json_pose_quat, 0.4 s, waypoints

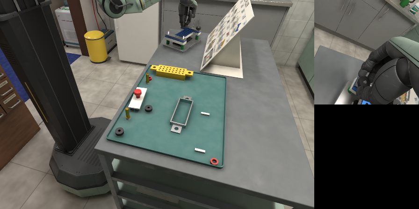R 466 536 970, 0 0 -100, 26 97 0, 17, tips 20 36 148, 32 72 150, 8 73 149, -13 48 72. Camera 704 -603 1370, -24 69 -68, 94 34 1
{"arm": {"position": [0.466, 0.536, 0.970], "rotation": [0.000, 0.129, 0.992, -0.001], "gripper": 0.017, "thumb": [0.020, 0.036, 0.148], "index": [0.032, 0.072, 0.150], "middle": [0.008, 0.073, 0.149], "ring": [-0.013, 0.048, 0.072]}}

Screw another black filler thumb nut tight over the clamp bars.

{"arm": {"rotation": [-0.001, 0.268, 0.963, -0.001], "gripper": 0.001, "thumb": [0.023, 0.068, 0.136], "index": [0.028, 0.056, 0.144], "middle": [0.007, 0.057, 0.142], "ring": [-0.013, 0.050, 0.068]}}
